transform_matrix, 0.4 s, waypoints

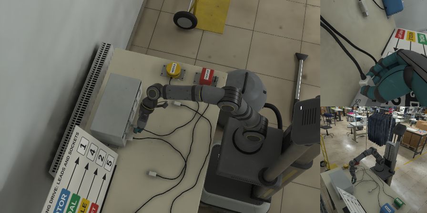R 576 119 58, 37 1 -93, 0 100 1, 12, tips 13 28 104, 18 53 105, 4 53 106. Base. Camera 317 716 1633, 11 -42 -90, -97 -26 0
matrix: -0.930 -0.003 0.368 0.576 0.000 1.000 0.006 0.119 -0.368 0.006 -0.930 0.058; gripper: 0.012; thumb: 0.013 0.028 0.104; index: 0.018 0.053 0.105; middle: 0.004 0.053 0.106
base: 0.000 0.000 0.000

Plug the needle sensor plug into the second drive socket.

matrix: -0.929 -0.003 0.369 0.585 -0.001 1.000 0.006 0.119 -0.369 0.006 -0.929 0.057; gripper: 0.000; thumb: 0.015 0.048 0.096; index: 0.017 0.039 0.100; middle: 0.004 0.044 0.102
